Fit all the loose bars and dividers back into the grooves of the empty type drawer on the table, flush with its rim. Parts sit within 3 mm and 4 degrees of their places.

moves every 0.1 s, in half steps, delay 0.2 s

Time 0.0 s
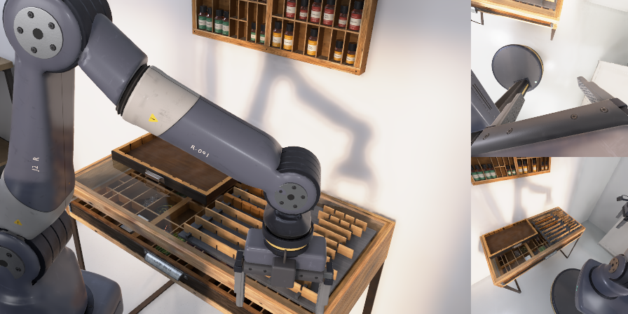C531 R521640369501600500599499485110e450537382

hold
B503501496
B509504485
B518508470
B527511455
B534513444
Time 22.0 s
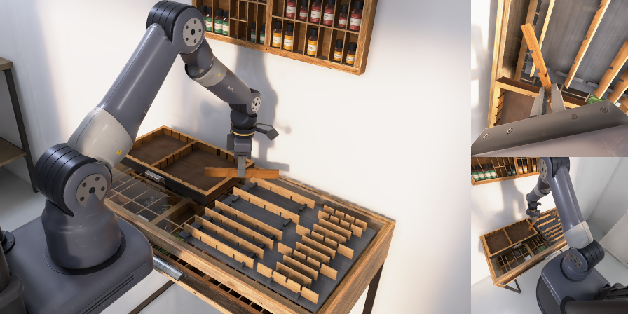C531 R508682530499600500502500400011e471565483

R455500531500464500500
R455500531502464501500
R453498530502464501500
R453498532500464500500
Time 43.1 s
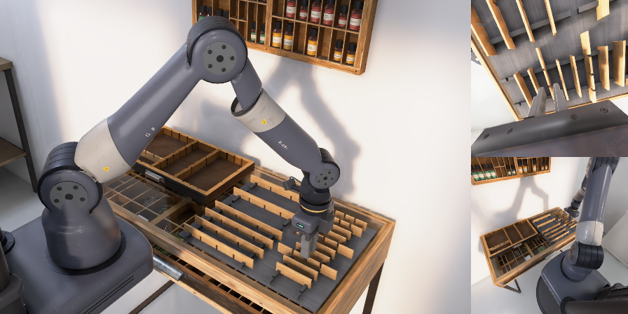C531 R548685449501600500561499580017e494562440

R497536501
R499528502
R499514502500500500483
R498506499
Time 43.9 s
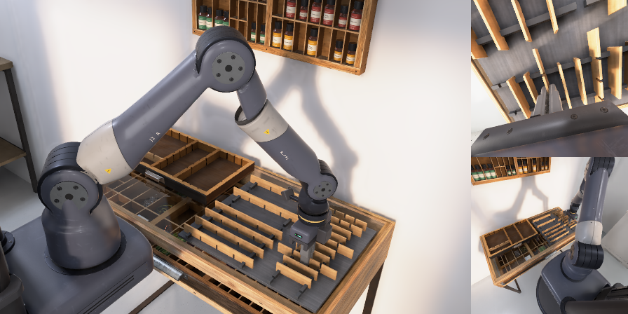C531 R548692449500600500561500580004e497567441

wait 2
R498490499
R500470500
R496456504
R487454512
R478466527
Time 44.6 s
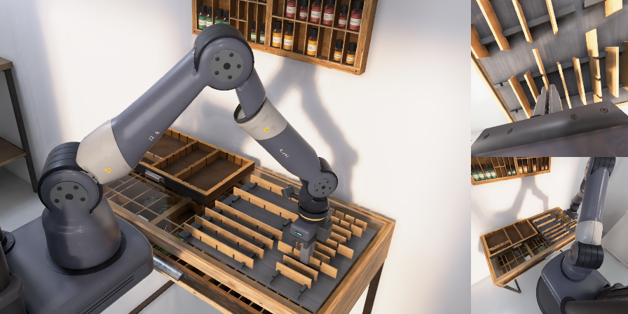C531 R548690449501600500561499580003e496565440

R463484542
R451496558
R438498574
R433500580
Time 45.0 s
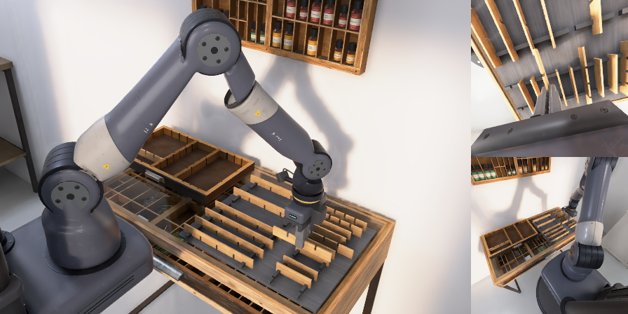C531 R543683455501600500561499580003e490559443

R429500583
R431500580
R430498581
R431498584
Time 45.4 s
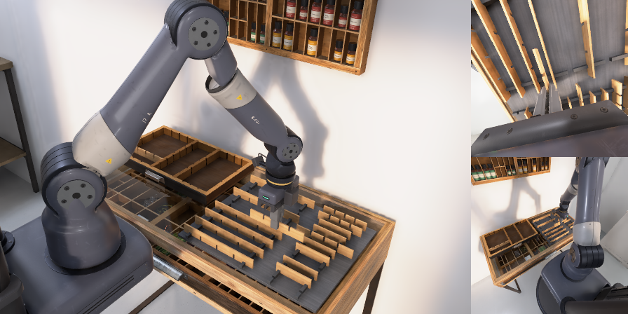C531 R529683472501600500561500580003e483556453

R432500582
R432500582
R432498582
R433498580
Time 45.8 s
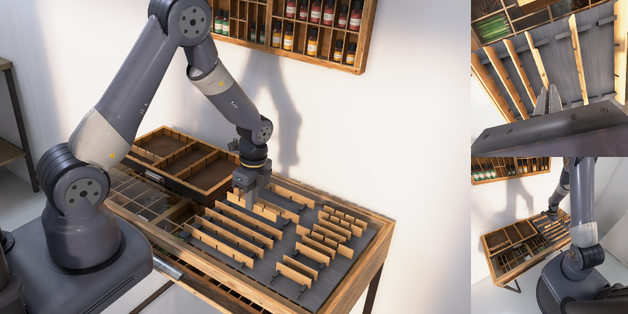C531 R514683491501600500561500580003e475554464

R430498581
R431500580
R432500582
R432500582
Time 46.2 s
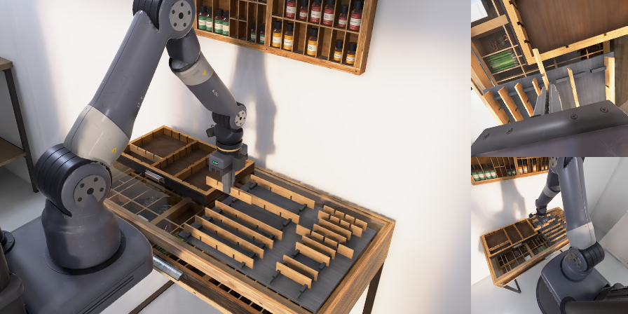C531 R499683509501600500561500580003e466555474

R432498582
R433498580
R432500582
R432500582
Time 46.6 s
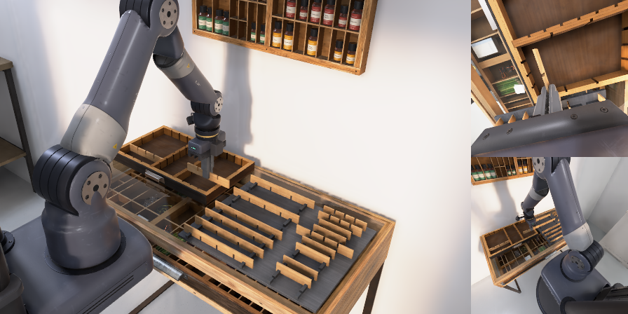C531 R483683528500600500561500580003e458557483

R432500582
R433498580
R432498582
R433498580
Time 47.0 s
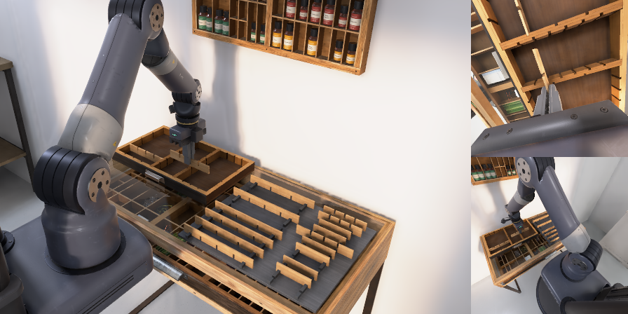C531 R468683546500600500561500580003e449562493

R432500582
R437500576
R445502566
R455504554
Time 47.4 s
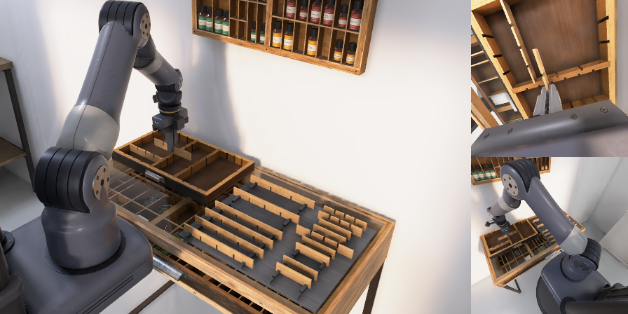C531 R453683565500600500561500580003e441570502

R463506542
R477506529
R484504519
R491502509
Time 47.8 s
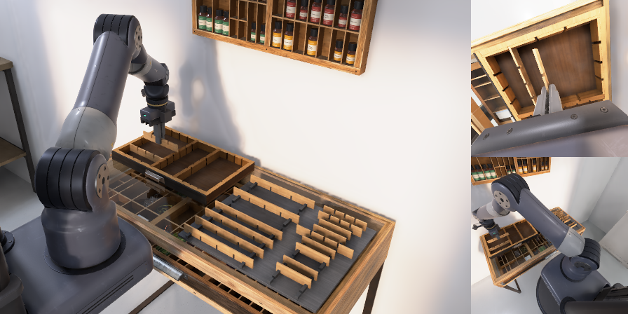C531 R443684578500600500561500580003e435578508

hold
hold
hold
hold
